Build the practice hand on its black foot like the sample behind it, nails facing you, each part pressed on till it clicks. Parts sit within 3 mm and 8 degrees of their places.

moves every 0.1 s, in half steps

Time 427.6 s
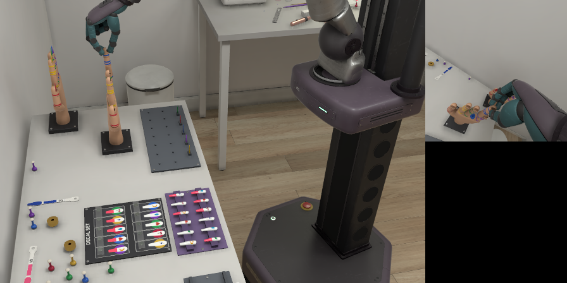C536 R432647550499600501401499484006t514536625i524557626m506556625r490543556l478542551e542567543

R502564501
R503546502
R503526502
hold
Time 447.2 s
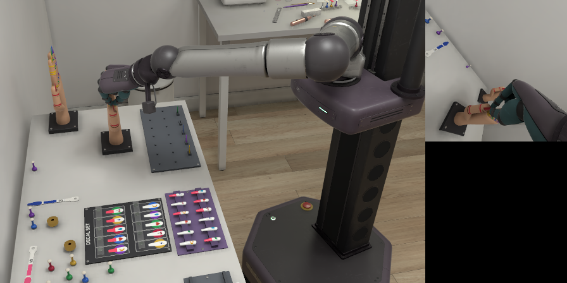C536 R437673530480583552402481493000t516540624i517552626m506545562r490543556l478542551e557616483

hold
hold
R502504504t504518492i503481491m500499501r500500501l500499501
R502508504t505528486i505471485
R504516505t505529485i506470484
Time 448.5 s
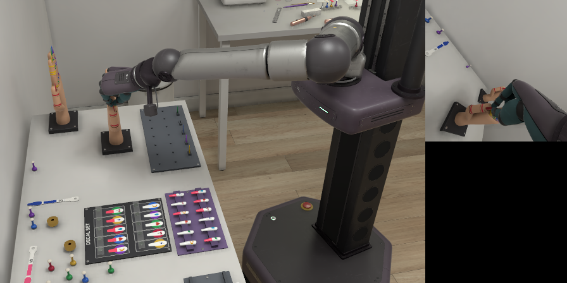C536 R438674530479583552402479493000t513543623i516553626m506545562r490543556l478542551e558617482

R500502503t505516493i504479490
R499498504t504514495i504481492e498504499
Rt503513495i503482493
Rt503513495i503484493
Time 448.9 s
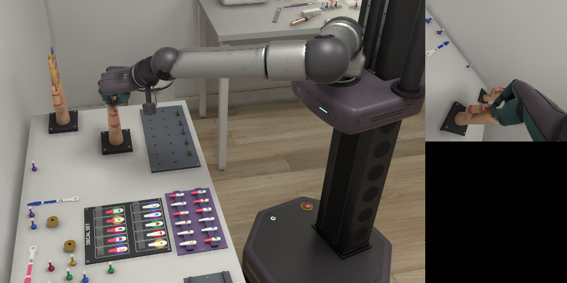C536 R437673530480583552402480493000t514541624i518552626m506545562r490543556l478542551e558617482

Ri503485494
Rt501513495i500486494
Rt501512495
Rt501512496
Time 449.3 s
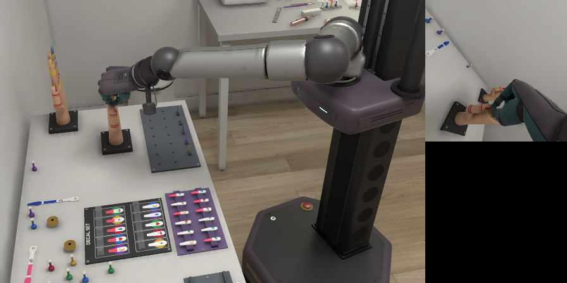C536 R438673530480583552402480493000t513541623i516552626m506545562r490543556l478542551e558617482

hold
R502500504t501506498i501493498
Rt500501500i500501500
Rt500498500i500502500
Rt500496500i499504500
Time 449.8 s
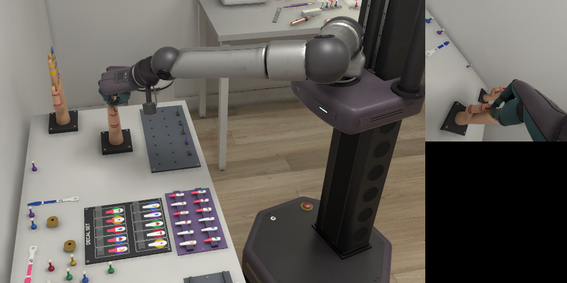C536 R438673530480583552402481493000t513539624i516553626m506545562r490543556l478542551e558617482

R500500503t501493500i499510500m500499503r500499502l500499501
Rt502492500i499512499m500499506r500497503l501498505
R500498503t502495500i499510496r500498506l500499503
Rt501499500i499504499m500497505r500499504l501498505
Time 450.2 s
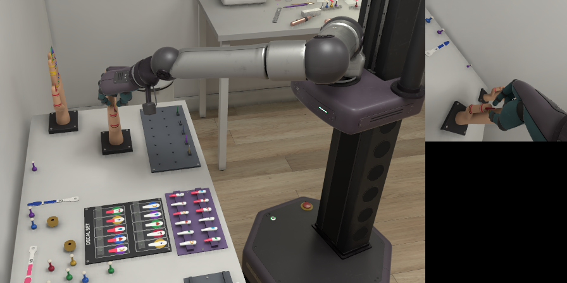C536 R438674531480583552402481493006t515532624i516562624m506544568r490540559l478540554e558617482

Ri500499501m500499504r500500503l500499504
Rm500499504r500500502
Rr500500502l500500502
R500498503m500500502r500500502
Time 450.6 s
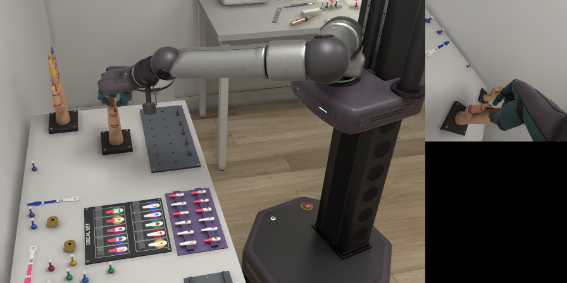C536 R438673531480583552402481493004t515533624i516562625m507543572r490540563l478539559e558617482

R500494503m500501502r500500502l501500501
R500488503r500500502
R500480503
R503474502
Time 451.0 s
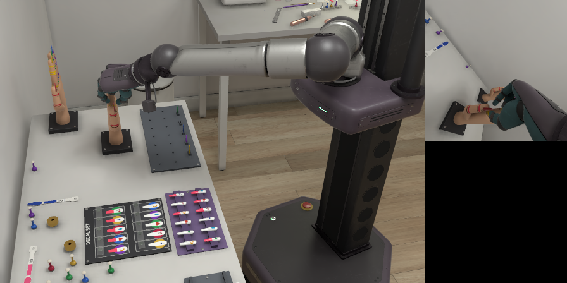C536 R438671531480583552402481493005t515533624i516561625m507543574r490540565l479539559e558616482

R509468504497498500500
R520470510493496500500
R540490520487494498500
R557516527481492496500
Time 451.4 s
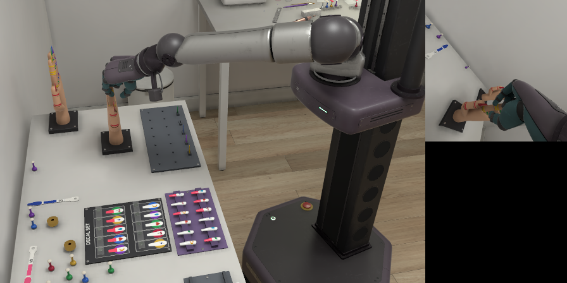C536 R442668532479586547402481492005t515533624i516561625m507544574r490540565l479539559e560607485

R566536529479490495500e507366578
R566544529478490493500e489354609
R564548527478490493500
R563546526479492495500
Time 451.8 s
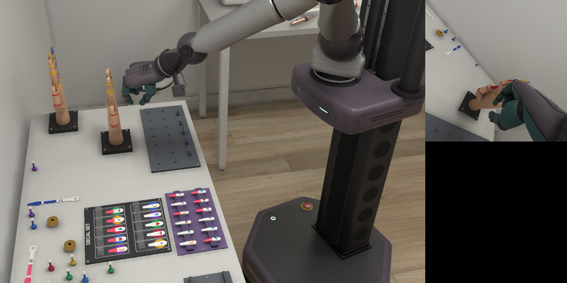C536 R453677537481592534402484489005t515533624i516561625m507544574r490540565l479539559e558582503

R559540524481492496500e451390688
R559534518481490496500e460428662
R563540519479488495500e463454642
R571550522475488494500e461472630
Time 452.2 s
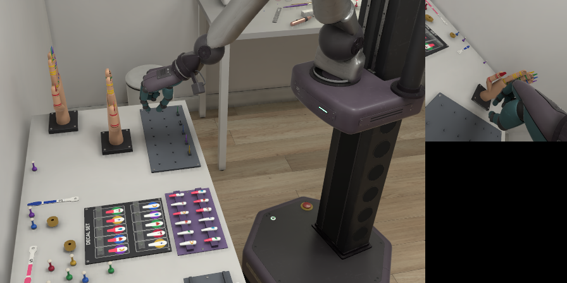C536 R464684540482596523402485485005t515533624i516561625m507544574r490540565l479539559e551566533

R579560528472488491500e457486625
R583564532470486490500e455498626
R580562529472486491500
R571560525473488493500
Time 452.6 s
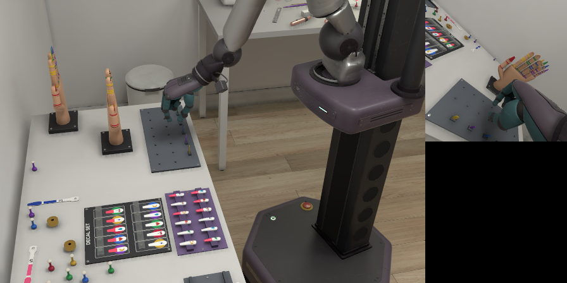C536 R477695545485599506403487480005t515533624i516561625m507544574r490540565l479539559e543565553

R554552518480492493500
R534544511486496495500
R518532506
hold
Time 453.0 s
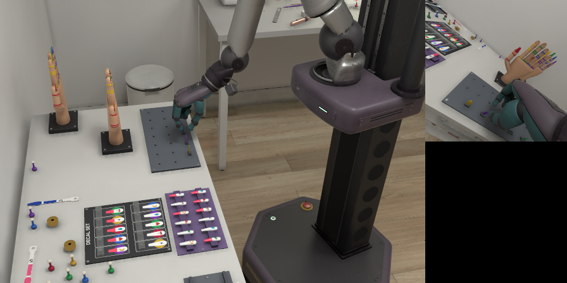C536 R483702546488599498403488479005t515533624i516561625m507544574r490540565l479539559e536569563

hold
hold
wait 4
R502506501500498500500
R502514501
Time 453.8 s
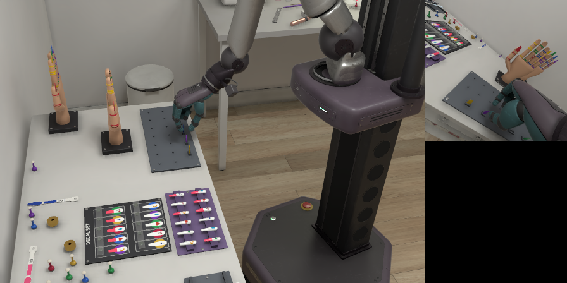C536 R483703546488599498403488479005t515533624i516561625m507544574r490540565l479539559e535570563

R502522501
R502526501
R502524501
R502518501
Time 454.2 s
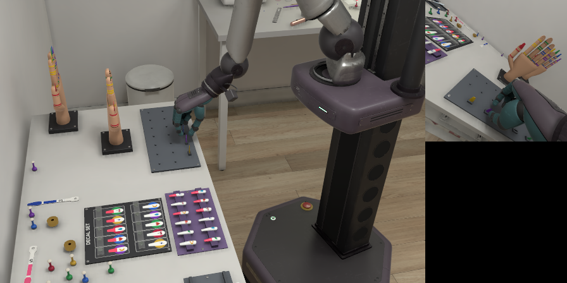C536 R483707546488599498403488478005t515533624i516561625m507544574r490540565l479539559e530573564

R502510501
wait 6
R503500500
hold
hold
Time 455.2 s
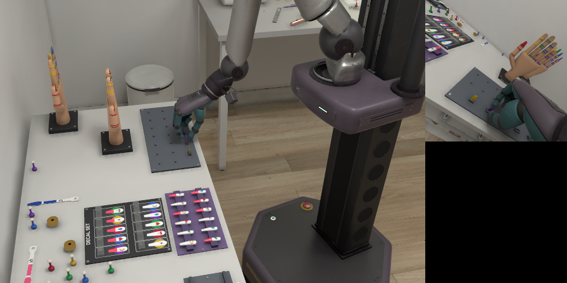C536 R483709546488599498403488478005t515533624i516561625m507544574r490540565l479539559e529575563

hold
Rt500504500i500495500
hold
Rt500504500i500495500
Rt500504500i501495500
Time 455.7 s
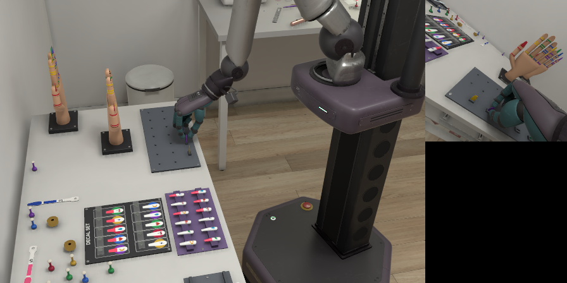C536 R483709546488599498403488478000t515536624i516557626m507544574r490540565l479539559e529575563

Ri501495500
Rt500504500i501495499
Rt500504500
Rt500502499i500496499
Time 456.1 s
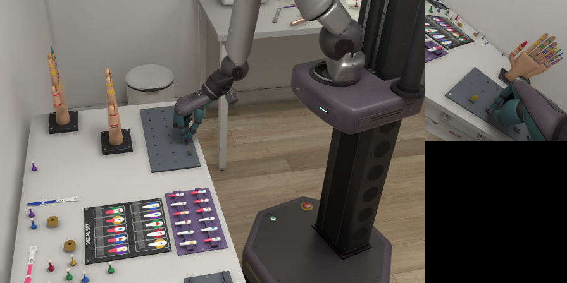C536 R483709546488599498403488478000t515539625i517553626m507544574r490540565l479539559e529575563

Rt501506497i501492497m500500498r500500499l500500499
Rt501510496i502487495m500500497r500500497l500500497
Rm500500497
Rt501511496i502490496m500500497r500500497
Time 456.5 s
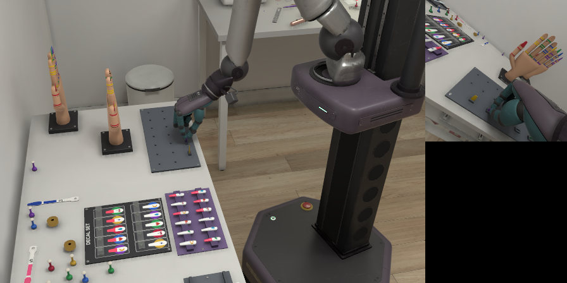C536 R483709546488599498403488478000t515539624i517551625m507544571r490540563l479539557e529575563

Rm500500497r500500497l501501498
R502496501m500500497l501501498
R502492501m500500497r500500497l501501498
R502484501t501510497m500500497r500500497l500500498
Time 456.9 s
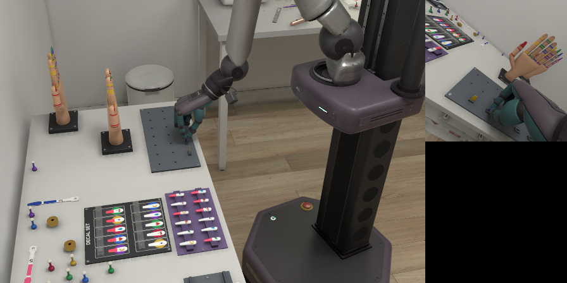C536 R483709546488599498403488478000t515540624i517552625m507544568r491540560l479540555e529574563

R502480501
R494474501m500500497r499501498l500500498
R485470504500502500500
R468460506
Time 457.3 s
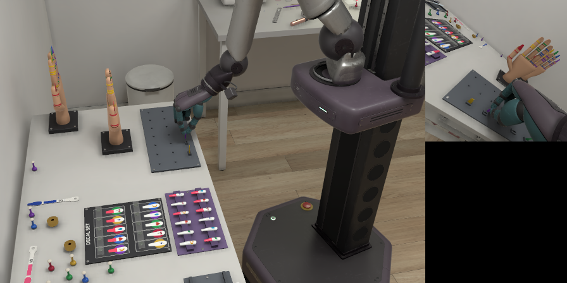C536 R482705547488599498403488478000t515540624i517552625m507544564r490541557l479540552e533571564

R454448508500504500500m500501498r500501499l500501499
R442434512500504500500
R431424513500506500500
R424416516500506500500t502510496r500502499
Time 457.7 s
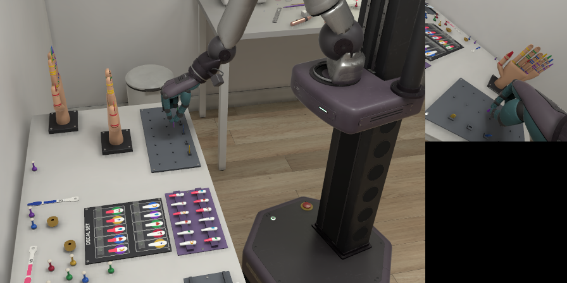C536 R473695548488599498403488481000t515540624i517552625m507545563r490541557l478541551e540566565

R418410517500506500500
R418408517500506500500
R418408517499506502500
R418408517499508502500
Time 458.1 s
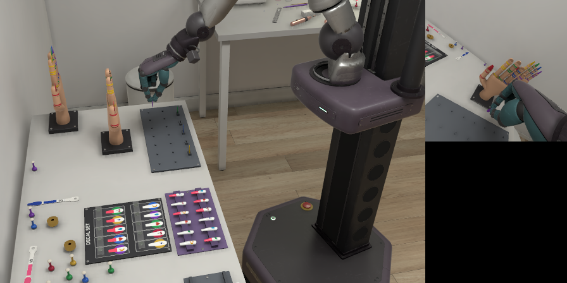C536 R458679551488599498402488484000t515540624i517552625m507545562r490543556l478541551e546563568

R417408518499508502500
R418410517502506501500
R422414515502506501500
R429422515500506500500
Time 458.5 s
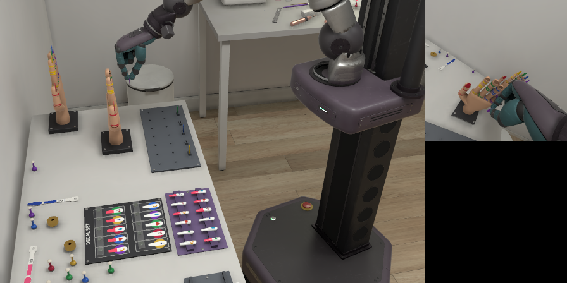C536 R443664554488599499401488488000t515540624i517551625m507545562r490543556l478541551e547563570

R439434512
R452452512499504502500
R465474507
R478488503
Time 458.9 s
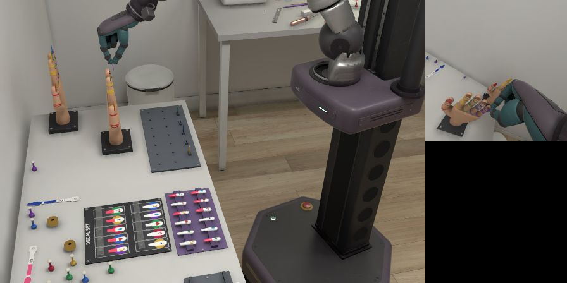C536 R434655555488599499401488491000t515540624i517551625m507545562r490543556l478541551e544564571

hold
hold
R502500501
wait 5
R502502501503500500500
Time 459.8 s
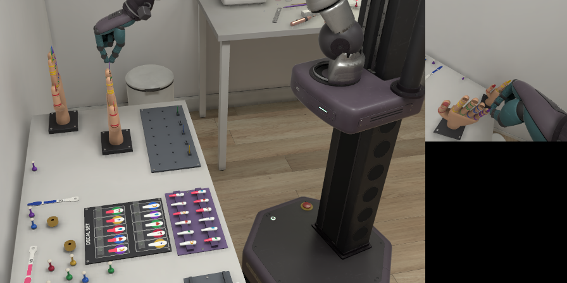C536 R432655556487599499401487491000t515540624i517551625m507545562r490543556l478541551e543565571

R502504501504500501500
R502508501
R502510501503500500500
R500508500
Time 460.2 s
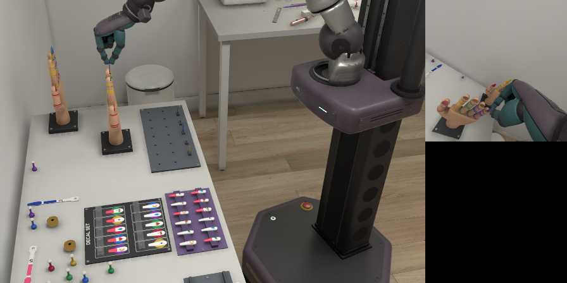C536 R432656556487599501401487491000t515540624i517551625m507545562r490543556l478541551e543565570

R496506499
R497504500
R499506502
R502506501
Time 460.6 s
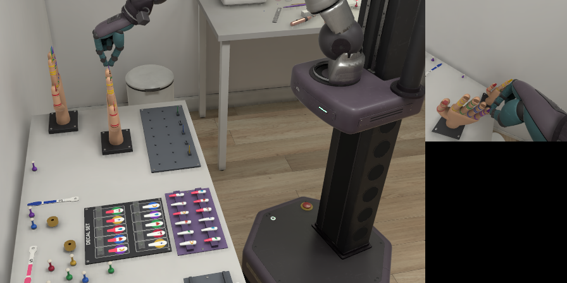C536 R431657556488599501401488491000t515540623i517551625m507545562r490543556l478541551e542566569

R504506501
R504504501
hold
hold
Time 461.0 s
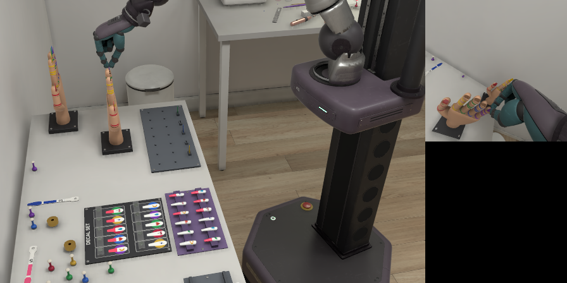C536 R432658556488599501401488491000t515540623i517552625m507545562r490543556l478541551e541566569

hold
R503502500t504518493i503483492m500500501r500500501
R504506501t505527487i505473486
R504516501t505528486i506473485
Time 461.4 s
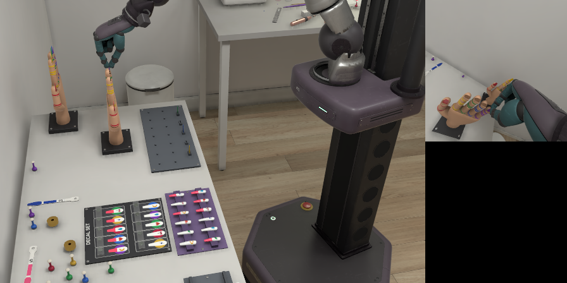C536 R432658556487599501401488491000t515540623i517551625m507545563r490543557l478541551e541566569

R506524502t505528486i506473485r499500499
R506526502i506472485
R506526502m500500499
hold
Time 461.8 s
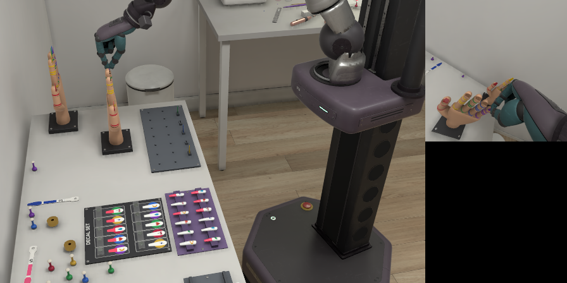C536 R432659556486599501401486491000t515542623i517552625m507545563r490543556l478541551e541566569

R504524501t504526488i506470484
hold
hold
hold
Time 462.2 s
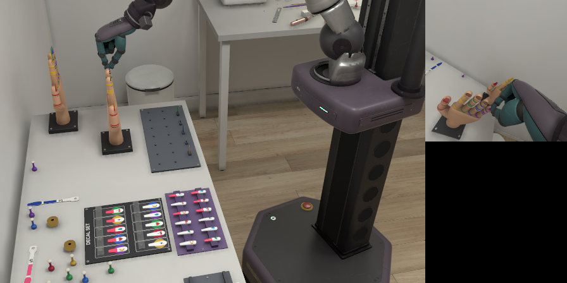C536 R432660556486599501401486491000t514543622i517553626m507545562r489543556l478541551e541566569

R503514500t504520491i505474487
R501506498t504516493i504477489
R500502500t504514494i504479490
R500500500t503513495i503481492
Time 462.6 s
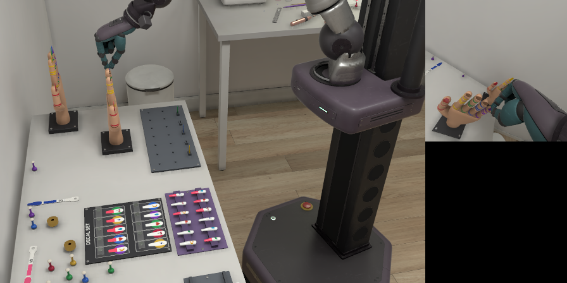C536 R432659556487599501401487491000t514542623i517552626m507545562r489543556l478541551e541566569

R500500500t503512496i503483493
Rt502511496i502485494
hold
Rt502511496i503486494
